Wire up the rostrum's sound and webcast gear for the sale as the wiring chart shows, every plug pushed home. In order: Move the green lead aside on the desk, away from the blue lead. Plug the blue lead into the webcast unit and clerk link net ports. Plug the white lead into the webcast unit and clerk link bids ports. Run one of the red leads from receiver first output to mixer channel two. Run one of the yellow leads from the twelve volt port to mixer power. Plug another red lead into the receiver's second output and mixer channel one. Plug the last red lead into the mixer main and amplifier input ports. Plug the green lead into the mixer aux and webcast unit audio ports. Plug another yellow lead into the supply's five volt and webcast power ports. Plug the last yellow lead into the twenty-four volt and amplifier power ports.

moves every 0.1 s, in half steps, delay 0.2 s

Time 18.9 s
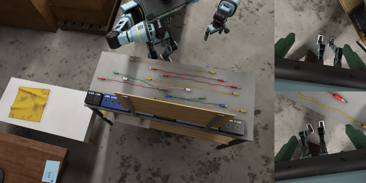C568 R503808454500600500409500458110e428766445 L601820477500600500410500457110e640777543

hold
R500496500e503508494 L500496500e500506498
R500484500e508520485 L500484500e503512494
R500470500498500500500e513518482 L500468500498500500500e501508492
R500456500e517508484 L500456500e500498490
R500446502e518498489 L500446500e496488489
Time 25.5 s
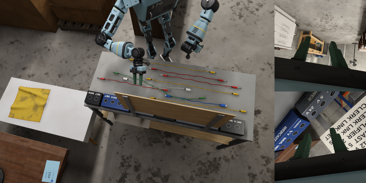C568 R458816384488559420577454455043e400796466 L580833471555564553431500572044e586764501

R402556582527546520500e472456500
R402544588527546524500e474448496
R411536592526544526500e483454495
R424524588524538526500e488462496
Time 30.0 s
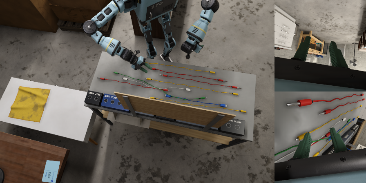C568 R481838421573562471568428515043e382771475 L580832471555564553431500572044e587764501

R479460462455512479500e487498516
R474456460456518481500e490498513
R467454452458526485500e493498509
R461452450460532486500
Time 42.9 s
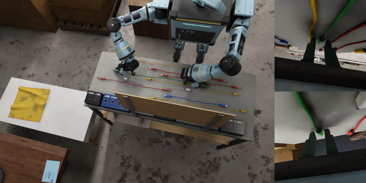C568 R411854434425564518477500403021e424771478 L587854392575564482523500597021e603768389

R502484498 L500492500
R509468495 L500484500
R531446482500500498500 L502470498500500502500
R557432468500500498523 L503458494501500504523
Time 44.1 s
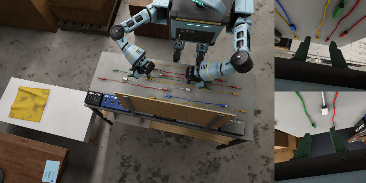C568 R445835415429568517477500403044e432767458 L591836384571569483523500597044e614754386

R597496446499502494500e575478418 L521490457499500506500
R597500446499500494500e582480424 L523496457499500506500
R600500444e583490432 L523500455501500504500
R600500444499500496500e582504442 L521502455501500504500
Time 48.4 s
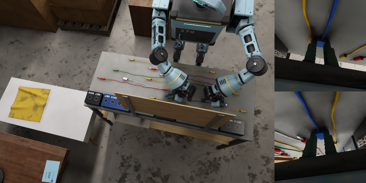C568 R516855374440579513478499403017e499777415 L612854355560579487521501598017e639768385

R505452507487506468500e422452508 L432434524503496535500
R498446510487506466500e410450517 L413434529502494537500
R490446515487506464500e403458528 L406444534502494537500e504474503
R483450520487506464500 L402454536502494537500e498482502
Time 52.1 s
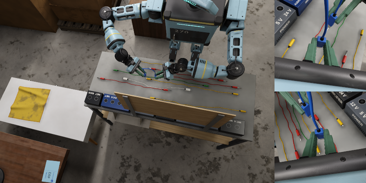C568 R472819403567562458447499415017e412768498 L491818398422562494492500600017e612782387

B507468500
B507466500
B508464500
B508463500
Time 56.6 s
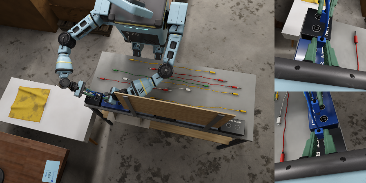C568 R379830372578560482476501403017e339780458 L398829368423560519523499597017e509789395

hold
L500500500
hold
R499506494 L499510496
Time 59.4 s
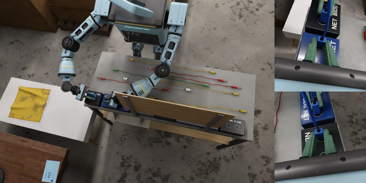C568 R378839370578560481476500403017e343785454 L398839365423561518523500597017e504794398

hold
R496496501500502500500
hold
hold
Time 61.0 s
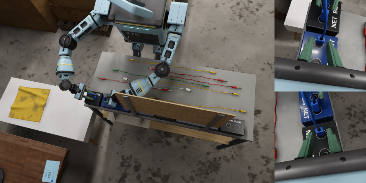C568 R376835370569570483476500403030e341778455 L401835364432571516523500597030e504786395

R507494533502500500500 L515486561
R511488548502500502500 L521484586500502500500
R513488559501500508500e472476550 L545488588499502494500e566468482
R515490561504500515500 L572494574498502486500
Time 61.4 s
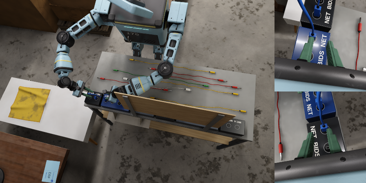C568 R374831375564575484476500403030e338775459 L404830371437576514523500597030e511781392

R517492559507500523500 L596496549496500475500
R522498558508498529514 L609502531495500469514
R531498551507498533500 L615502516493502467500e557448495
R540502545509500534500 L616504510493502465500e553448498
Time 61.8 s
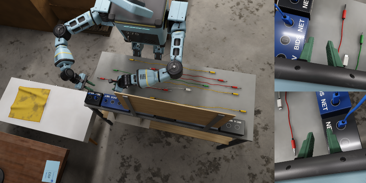C568 R378829387556582486475500403030e332769469 L419829386445583512523501597030e525772388

R547502538509500534500 L617504504493502465500e550454502
R552504532509500536500 L617504502493500465500e550460504
R554502529509500536500 L617502500493500465500e545462507
R557504527509500534500 L617504500493502465500e543466509
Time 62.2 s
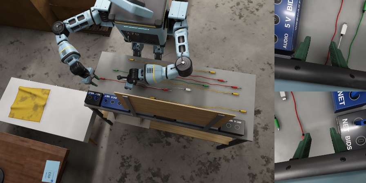C568 R386829397534594491476500403044e332764469 L443829389467594507523501597044e538762387

R557502523509500534500 L616502495491502464500
R557506521509500534500e553476421 L616504495493500465500
R558504517509498534500e563474417 L616502493493500465500
R558504517509498534500 L616504495493502465500
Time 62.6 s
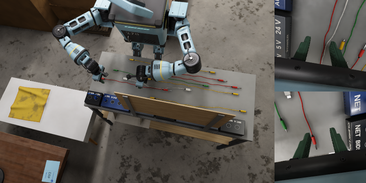C568 R398830402509600498476500403044e338760456 L468830388491600502523501597044e548755389

R558506517509500534500 L616506495494502463500
R558504517507500533500 L614504493491500464500e532480515
R558510517507500533500 L616506495491500464500e532482515
R558514517507500533500 L614508495493500465500e532490515
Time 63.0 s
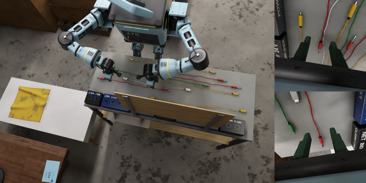C568 R411830406484599504476500403044e354756438 L493830388516599496524500597044e557751392

R558518517509500534500 L616514495493500465500e534500513
R557518513509500534500 L614514493491500464500e532502513
R552532514509500534500 L614524495493500465500e536528514
R545534511507498533500 L608526494491502464500e536536514
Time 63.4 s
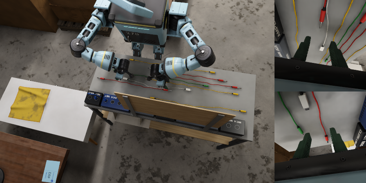C568 R422833409463592509476500403044e376756424 L514832387537593491523500597044e565748395

R533540509507498533500e606530482 L593538498493500465500e514534502
R519542507509500534500e601524489 L573544499493500465500
R510530502508500529500e580520496 L543536496493500469500
R504518501505500523500e555520500 L518528499494502475500
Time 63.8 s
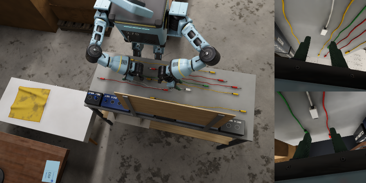C568 R433840412438577515477500403044e399763417 L540838386561578485523500597044e572754398

R500510500502500512500 L506518501496500485500
L502506500499500494500
L500500500
hold
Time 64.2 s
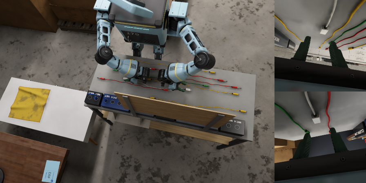C568 R434845412426565518476500403044e412767417 L546844385574565482524500597044e565760394

R500502500500500500484 L500500500500500500484
R497508504 L510504500
R493516507500502502500 L524510500
R491530509 L532524501500502502500
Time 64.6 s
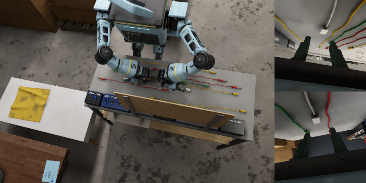C568 R434845412426565518476500403043e412767417 L546844385575564482524500597042e565760394

R491542507500504500500 L534536501e534532517
R493538505500504500500 L524536502500502500500e526538514
R498524502500504500500 L512530502
R500516500 L502520500
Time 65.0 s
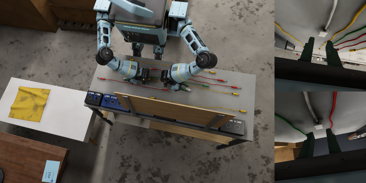C568 R433850414426564519475500403028e412771417 L551848385574565481525500597028e570763396

R500512500 L498512500
L498506500
R500504500
hold
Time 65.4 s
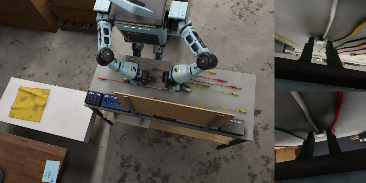C568 R432855414426564521473500404028e412774417 L554854385574564481525500597028e570767397

hold
R500504500500500500472 L500502500
L500502498500500500472
L500502498
hold
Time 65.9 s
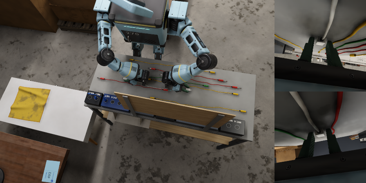C568 R432855414426564521473499404027e413774417 L554854385574564481525500597028e570768397

hold
L502502502
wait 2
R502494500500500490500 L495488503503500509500e524496512
R504482499497500481500 L486470502504500517500e543490523
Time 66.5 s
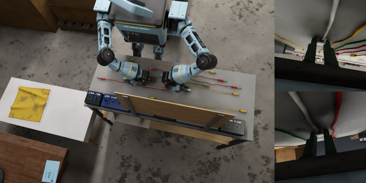C568 R432855414425563521473499404017e413774417 L554854385574564481525500597017e570768397

R505458495494500475500 L462444500504500525500e541474524
R502440490492500471500 L437428501506500529500e522460515
R492436487493500469500 L417430498508500529500
R480440483493500469500 L408444496510500530500
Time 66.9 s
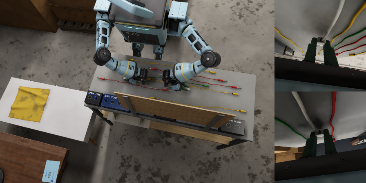C568 R433851413433572519473500404017e407769417 L550848386566573482525500597017e577765400

R469444477493500469500 L402454495509500532500
R461450476493500469500e404452530 L398460494507498531500
R453460477492500471500 L396466494507498531500
R447466476492500471500 L394472492507500531500
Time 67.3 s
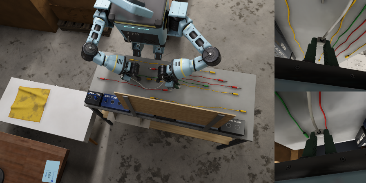C568 R430839410449585514474500404017e388757420 L533837385551585487525500597017e575758399

R443472473493500469500 L392478492507500531500e461492480
R441476473493500469500 L390480491507500531500e457494479
R439480475493498469500 L390482491507500531500e458502481
R439482475493498469500 L392486492507500531500e458508483
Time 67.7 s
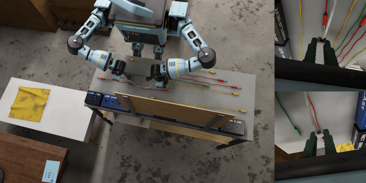C568 R418830404473596508474500403017e367751429 L508829384527596493525500597017e567756395

R439486475493500469500 L392488490507500531500e458510483
R437490474492500471500 L390490489507500531500e456516483
R437492474492500471500 L388490489509498532500e454520485
R438488470493500469500 L391490487507498533500e453520487
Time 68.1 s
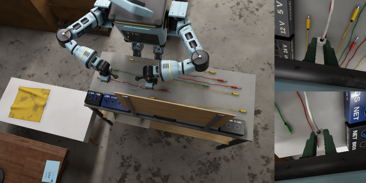C568 R405826399496600502475501403017e349752444 L484826382505600498525501597017e557757391

R437492472493500469500 L391494487507500533500
R437496472493500469500 L391496487507500531500
R438496468491500468500 L389494483507500531500
R438502466491500468500 L390500481507500531500
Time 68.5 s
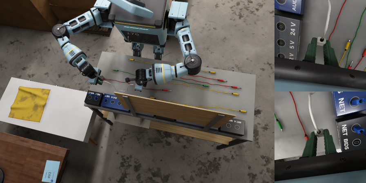C568 R391824393518598496475501403017e338757458 L460824380481598505524500597017e547762388

R441506465490500470500 L392504477507498533500e443536499
R443508463492500471500 L393506474505498533500e441538503
R447516462493500469500 L396514468505498531500e436546506
R453528462493498469500 L402526463508498529500e434556510
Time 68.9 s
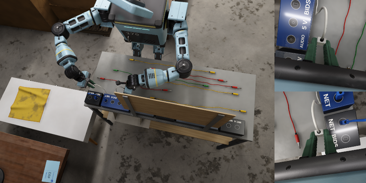C568 R379824387538592491476500403017e334763465 L439823377462592510524499597017e534769387

R463530464492500474500 L422532456506500527500e443556514
R476530470493500481500 L446536453503500523500e453548515
R489526480496500489500 L475534464
R496516487 L493522477499498504500
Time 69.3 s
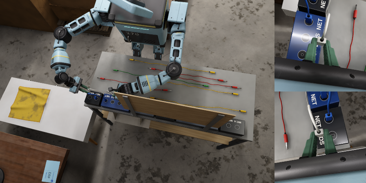C568 R367829379559579486476500403017e335770462 L416827369441579515524499597017e520780390

L500512490
hold
hold
L502502500
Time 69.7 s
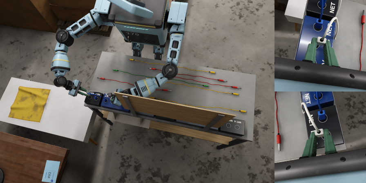C568 R366833376563576484476499403017e337774460 L412832364437576515523500597017e516784391

hold
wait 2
L500500498
hold
L500500500
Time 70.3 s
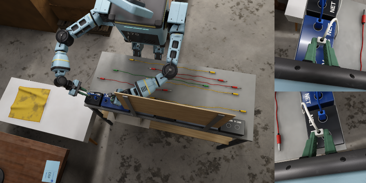C568 R366833376563576484476499403017e337774460 L412833364437576515523500597017e516785391

hold
hold
R496508487502500500500 L499510492
R493516479502500498500 L496520485
R495516483 L496520487
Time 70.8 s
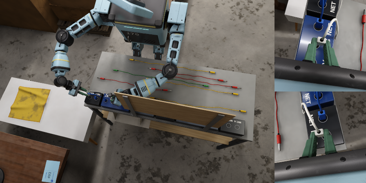C568 R366833376563576484476499403017e337774460 L412833364437576515523500597017e516785391

R497512493 L497512495
R500510500 L500508500
R502512502 L500512502
R500512500 L500514500
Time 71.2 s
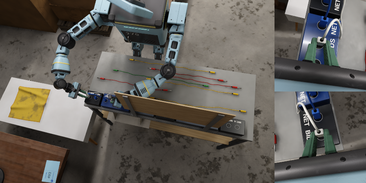C568 R365835372564576485476501403017e340776456 L412836362437576515523500597017e513786393

R500512500 L500514500
R498510500
L500510500
hold
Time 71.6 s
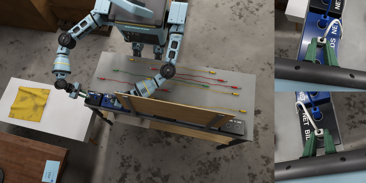C568 R365837373564575485476500403017e340777455 L412838362436576515523500597017e513788393

R498508500502500502500
hold
R498514500e503496496 L500516500
R498522500 L500524500
R498526500 L500528500501500496500
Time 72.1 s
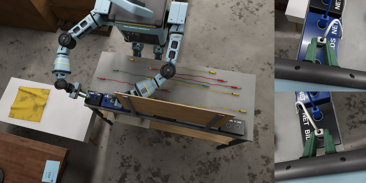C568 R365837373564575485476500403017e340777455 L412838362436575515523500597017e513788393

R498530500 L500532500
R498524500 L500526500
L500524500
R498514500 L500516500
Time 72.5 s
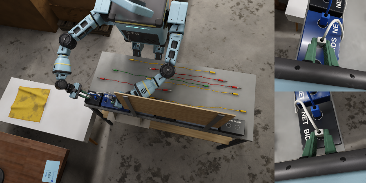C568 R365839373564575484476500403017e341777454 L412839362436575515523500597017e512789394

R498506500 L500508500
R498500500 L500502500
R498498500 L500500500
R498496500 L500498500
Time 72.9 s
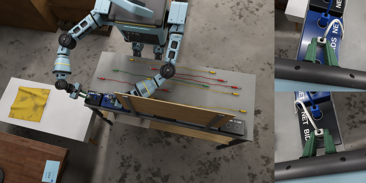C568 R365839373564575485476500403017e341777455 L412839362436575515523500597017e512789394

hold
hold
R498498500500500500513 L500500500500500500513
R500500498 L502502500
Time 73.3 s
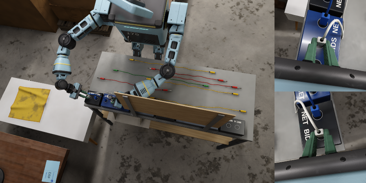C568 R365839373563576485476501403017e341777455 L412839362437576515523500597017e512788393

hold
hold
R500502500 L500500500
R500496502502500502500 L500496500
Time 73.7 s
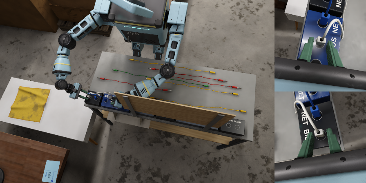C568 R365839372563576485476501403030e341777455 L412839362437576515523500597030e512788394

R493488503502500510500 L506488499498500488500
R485482504505500519500 L514482498494502475500
R477474507506500525500 L521472497492502471500
R474470508506500525500 L527470498494500471500e489446490
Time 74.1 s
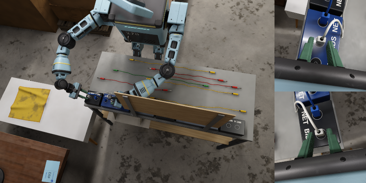C568 R365838373561578486476501403030e340775455 L412838362440578515523500597030e512786393

R484476510504500517500 L521476507497500481500
R498488516 L512486526
R507494531e482486528 L514490553500500498500
R511490544 L519482574498500498500
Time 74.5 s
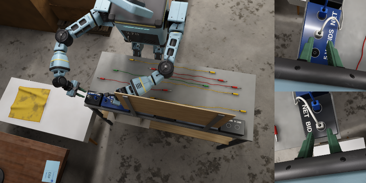C568 R360831375547588489476501403030e339769456 L417832363456589511524500597030e510776391

R511488550503500509500 L528486583497500491500
R510492552505500519500 L538494581496500483500e529468492
R511494550506498527500 L557498561496500473500e523458493
R510496552509498532514 L577500540495500467514e523458495
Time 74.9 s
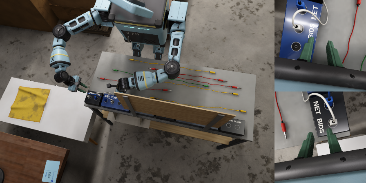C568 R362830383545589490476501403030e334766464 L421829376458590509523501597030e519773389

R514498551509500534500 L587504525493502465500e525464496
R519498547509500536500 L592502518493502465500e525466498
R525502548509500536500 L593504512493502465500e522470499
R530502543509500536500 L592502506493500465500e520468499
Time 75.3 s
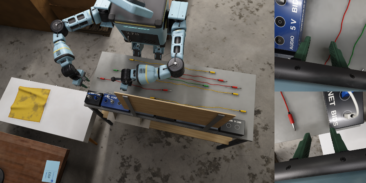C568 R365829395521598495476501403044e332761470 L439829386482598504523501597044e525765388

R532506539509500534500 L592506504493500465500e518472501
R535506534509498534500 L593506502493500465500e518478501
R538504530509498536500 L593502500493500465500e516476502
R540510530509500536500 L595508500494500463500
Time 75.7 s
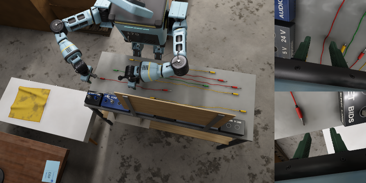C568 R372829404495600502476500403044e333757467 L458830387506600498523501597044e530759387

R540510528509500536500 L591506500493502465500
R540516528509500536500 L591510500493502465500
R539524524509500536500e560500422 L591514500493500465500
R533530519509500536500e566508423 L589518501491500464500
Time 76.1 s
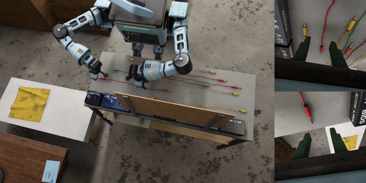C568 R381831410469595508476500403044e340754455 L478831387531595492524500597044e534755388

R526538516509500536500e570520428 L585528501491500464500
R520544513509500534500 L579536500493500465500
R511542508509500534500 L562542501493500467500
R506536503509500534500 L542544502493500467500e458530498
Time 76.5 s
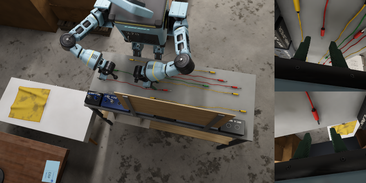C568 R387838414445583514476500403044e354757438 L497836387555583487523500597044e536755388

R504524501506498529500 L520536501494500471500
R502514500505498523500 L506524501495502477500
R500506502502500512500 L502512500496502487500
R500502500501500504500 L500504500
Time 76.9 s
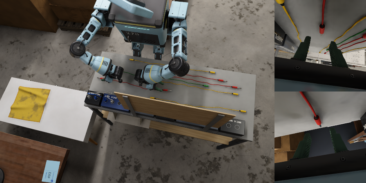C568 R389845414428567518476500403044e367764428 L505844387572567483523499597044e529761387

R500500500
hold
R498502502500500500480 L502502500500498500480
R491506503 L510506500500494500500
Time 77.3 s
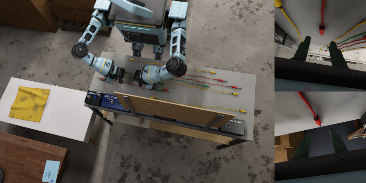C568 R389845414425564518476500403044e370766426 L505845387574564482524500597044e525763388

R485514506 L521512497500490500500
R481528507500500498500 L527528496500486500500
R483538507 L527540494500484500500
R489534504 L517536496502484500500
